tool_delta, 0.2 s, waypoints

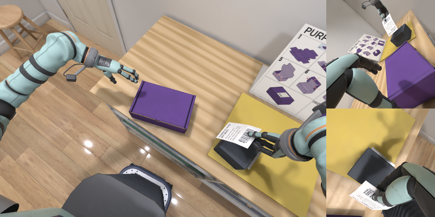R 259 439 95, -42 71 57, 42 70 -57, 0, tips 10 35 104, 14 42 105, 4 44 105. L -135 490 308, 34 94 -4, -93 34 13, 79, tips 13 7 104, 17 -84 106, 4 -85 105. Base. Camera 1440, 1 93 38, 100 -1 0

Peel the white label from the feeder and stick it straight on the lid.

R481465534500513514500t507520491i502488495m500495497 L498499502497500501493t500494500i500503500m500505500 B500500500
